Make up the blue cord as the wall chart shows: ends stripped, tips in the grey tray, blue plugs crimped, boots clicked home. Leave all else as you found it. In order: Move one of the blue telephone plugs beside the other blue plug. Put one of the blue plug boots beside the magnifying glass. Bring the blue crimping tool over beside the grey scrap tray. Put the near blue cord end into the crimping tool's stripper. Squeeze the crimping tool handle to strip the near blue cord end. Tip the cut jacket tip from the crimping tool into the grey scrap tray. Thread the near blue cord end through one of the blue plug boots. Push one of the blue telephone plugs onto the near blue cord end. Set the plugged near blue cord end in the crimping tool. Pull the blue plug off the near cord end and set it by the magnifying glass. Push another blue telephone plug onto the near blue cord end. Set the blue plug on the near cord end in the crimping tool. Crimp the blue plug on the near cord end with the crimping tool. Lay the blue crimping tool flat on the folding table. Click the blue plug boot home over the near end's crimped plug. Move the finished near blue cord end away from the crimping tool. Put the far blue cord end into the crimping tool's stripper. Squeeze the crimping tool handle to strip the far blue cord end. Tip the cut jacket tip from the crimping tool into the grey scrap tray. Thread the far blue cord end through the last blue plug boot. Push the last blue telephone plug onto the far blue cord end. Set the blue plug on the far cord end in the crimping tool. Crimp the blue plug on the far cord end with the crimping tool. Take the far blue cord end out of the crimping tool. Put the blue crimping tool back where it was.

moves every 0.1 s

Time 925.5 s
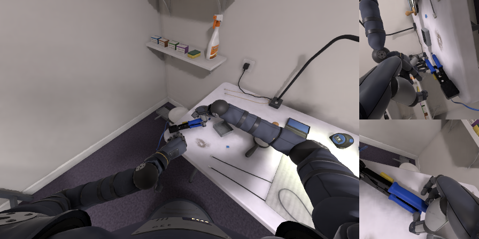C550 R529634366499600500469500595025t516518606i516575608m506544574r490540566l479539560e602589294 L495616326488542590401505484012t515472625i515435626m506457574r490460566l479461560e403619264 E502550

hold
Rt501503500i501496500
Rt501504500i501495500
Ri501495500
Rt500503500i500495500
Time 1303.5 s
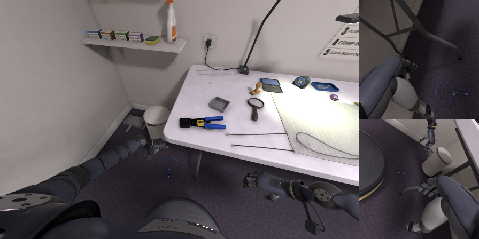C549 R586652282500600500417500555075t515502624i521592625m504592625r488593622l472594608e638551219 L469694350500600500410500456072t515512623i515395624m506456574r490460566l479461559e405612283 E509549

R500521500e500521500 L500521500e500521500
R500521501e500521501 L500521500e500521500
R500521499e500521500 L500520500e500521500
R500520500e500521499 L500520500e500521500
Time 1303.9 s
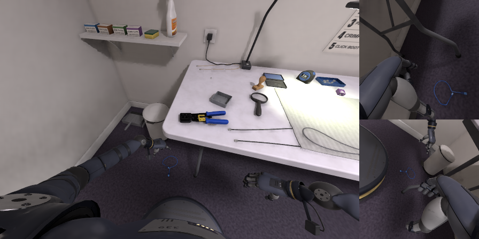C549 R586652282500600500417500555075t515502624i521592625m504592625r488593622l472594608e638551219 L469694350500600500410500456072t515512623i515395624m506456574r490460566l479461559e405613283 E509549

R500520500e500521500 L500521500e500521500
R500521500e500521500 L499521500e500521500
R500520500e500521500 L500520500e500521500
R500521501e500521501 L500521500e500521500
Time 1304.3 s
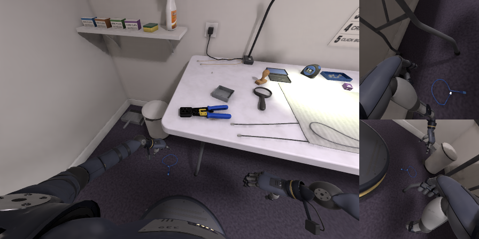C549 R586652282500600500417500555075t515502624i521592625m504592625r488593622l472594608e638551219 L469694350500600500410500456072t515512623i515395624m506456574r490460566l479461559e405613282 E509549

R500521499e500521500 L500521500e500521500
R500520500e500520499 L500520500e500521500
R500520500e500521500 L500521500e500521500
R500521499e500521500 L500521500e499521500
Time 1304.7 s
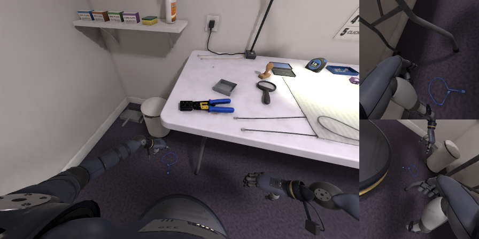C549 R586652282500600500417500555075t515502624i521592625m504592625r488593622l472594608e638551219 L469694350500600500410500456072t515512623i515395624m506456574r490460566l479461559e405613282 E509549

R500521500e500522500 L500521500e499521500
R500521500e500522500 L500521500e500521500
R500521501e500522501 L500521500e501521500
R500520500e500520500 L500520500e500520500
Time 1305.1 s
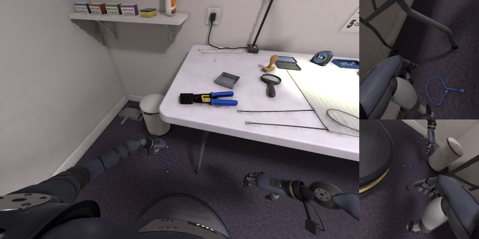C549 R586652282500600500417500555075t515502624i521592625m504592625r488593622l472594608e638551219 L469694350500600500410500456072t515512623i515395624m506456574r490460566l479461559e405613283 E509549

R500520500e500520500 L500520500e500520500
R500520499e500520500 L500519500e500520500
R500520500e500520500 L500519500e500520500
R500520500e500520500 L500520500e500520500
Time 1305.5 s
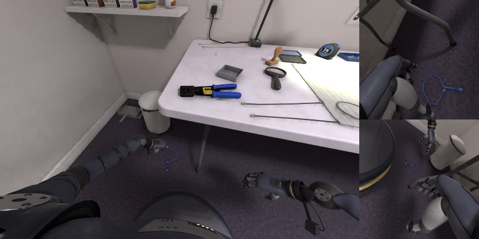C549 R586652282500600500417500555075t515502624i521592625m504592625r488593622l472594608e638551219 L469694350500600500410500456072t515512623i515395624m506456574r490460566l479461559e405613283 E509549

R500520500e500520500 L500521500e500520500
R500520500e500520500 L500520500e500520500
R500520500e500520500 L500520500e500520500
R500519500e500520500 L500519500e500520500
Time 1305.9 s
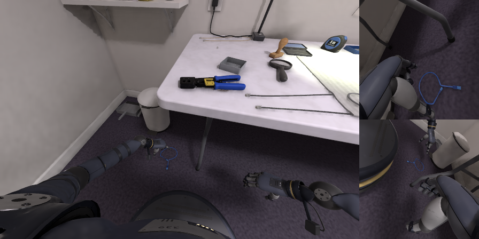C549 R586652282500600500417500555075t515502624i521592625m504592625r488593622l472594608e638551219 L469694350500600500410500456072t515512623i515395624m506456574r490460566l479461559e405613283 E509549

R500519500e500520500 L500519500e499520500
R500519500e500520499 L500519500e499520500
R500517500e500519498 L500517500e498520500
R500513500e500516497 L500514500e497518500
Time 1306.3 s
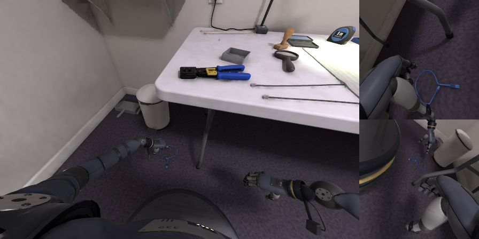C549 R586650282500600500417500555075t515502624i521592625m504592625r488593622l472594608e638550219 L469693350500600500410500456072t515512623i515395624m506456574r490460566l479461559e404612283 E509549

R500511499e500512498 L500511500e498513500
R500507500e500508500 L500507500e500508500
R500504500 L500504500
hold
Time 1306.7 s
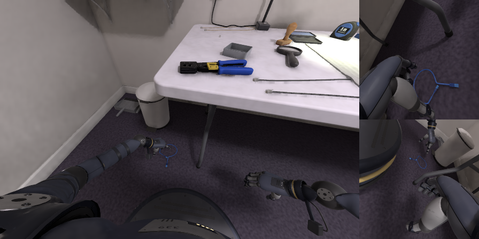C549 R586650282500600500417500555075t515502624i521592625m504592625r488593622l472594608e638551218 L469692350500600500410500456072t515512623i515395624m506456574r490460566l479461559e404613282 E509549

hold
R499501500
hold
hold
R500502500 L500502500
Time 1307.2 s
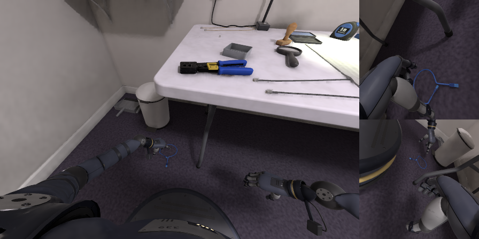C549 R585650282500600500417500556075t515502624i521592625m504592625r488593622l472594608e638551219 L469693350500600500410500456072t515512623i515395624m506456574r490460566l479461559e404613282 E509549

R500508500e500509500 L500508500e500508500
R500517500e500517500 L500517500e500517500
R500523500e500522501 L500523500e500522500
R500525500e500523502 L500525500e501523500
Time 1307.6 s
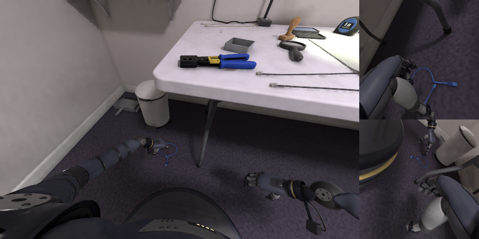C549 R585651282500600500417500555075t515502624i521592625m504592625r488593622l472594608e638551219 L469693350500600500410500456072t515512623i515395624m506456574r490460566l479461559e404613282 E509549

R501524500e500523501 L500524500e501523500
R501519500e500521498 L500520500e499521500
R500511500e500515497 L500512500e497515500
R500504500 Le498506500
